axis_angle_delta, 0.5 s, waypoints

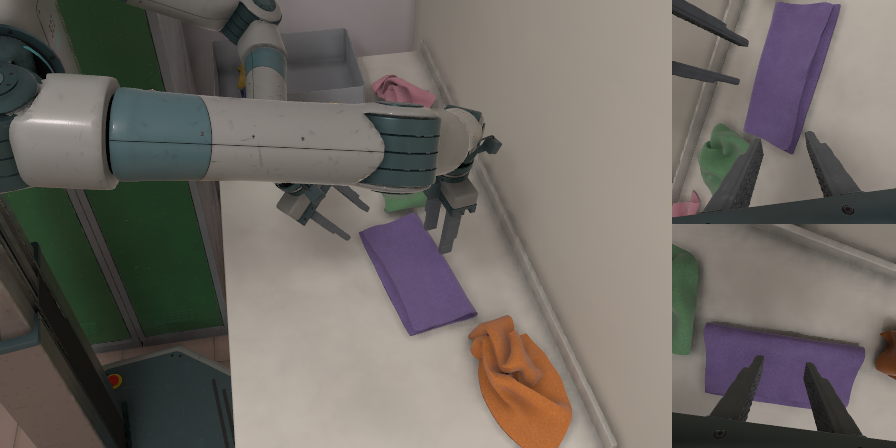R 685 -115 97, -3 0 -100, 4 -100 0, 54. L 539 -30 104, 58 0 -81, -73 -44 -52, 56. Base. Camera 258 -855 1029, 20 65 -73, 95 -30 -1

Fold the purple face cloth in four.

right position: 0.1 0.0 -0.5; gripper: 5.9
left position: 0.6 -2.5 0.2; rotation: -0.52 0.26 0.81 17.9; gripper: 6.0
base: 0.0 0.0 0.0
